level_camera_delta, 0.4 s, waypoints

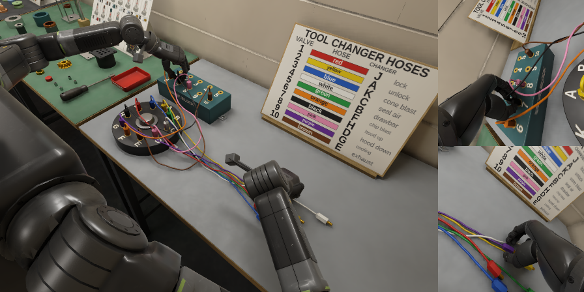R 154 630 401, 1 100 1, 66 -1 75, 22, tips 15 31 125, 24 67 126, 6 68 125, -10 40 66, -21 39 59. L -143 550 857, 8 98 20, -99 10 -6, 6, tips 14 -36 123, 24 -59 125, 6 -55 125, -10 -43 56, -22 -42 51. Base. Camera 645, 0 73 68, 100 0 0

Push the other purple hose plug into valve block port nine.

R498505498500500501481t500506500i500496500m500502500r500500500l500500500 L500502500500500500494t501486495i497509497m501506497r500500500l501502501 B499500500
